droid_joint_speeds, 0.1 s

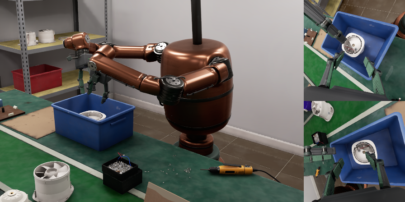R joints 66 68 -36 91 -78 89 23, 604 -216 266, 9 42 -90, 27 -88 -38, 83. L joints 88 34 -52 74 -82 84 -95, 608 -94 268, -5 -48 -88, -48 78 -40, 76. Torso joints 285. Camera 1335 1463 857, -53 -78 -34, -83 56 3

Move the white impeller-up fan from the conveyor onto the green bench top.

[0.30, -0.30, -0.15, 0.21, -0.14, 0.00, 0.57, 0.11, -0.05, 0.20, 0.09, -0.09, 0.04, -0.08, 0.45, 0.16, 0.000]
